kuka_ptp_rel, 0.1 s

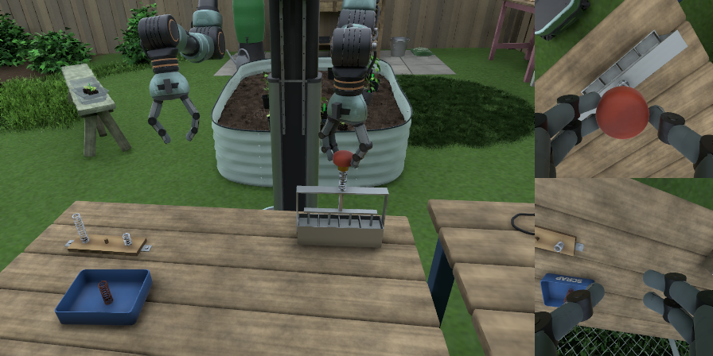R joints 23 -2 88 5 -96 -111, 586 -200 268, 24 12 -96, -39 92 2, 36, tips 0 -27 146, 12 26 146, -12 26 146. L joints 36 -5 63 -4 -98 -126, 601 195 238, 1 0 -100, 62 78 1, 41, tips 0 30 145, 12 -29 146, -12 -28 146. Torso joints 890. Base. Camera 1347 177 618, -84 -18 -50, -18 98 -4

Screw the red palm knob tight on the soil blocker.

R: PTP_REL {A1 -0.04, A2 0.01, A3 0.07, A4 0.01, A5 -0.02, A6 0.00}
R: GRIP(36.1)
L: PTP_REL {A1 -0.05, A2 -0.01, A3 0.10, A4 -0.02, A5 -0.04, A6 0.00}
L: GRIP(46.6)
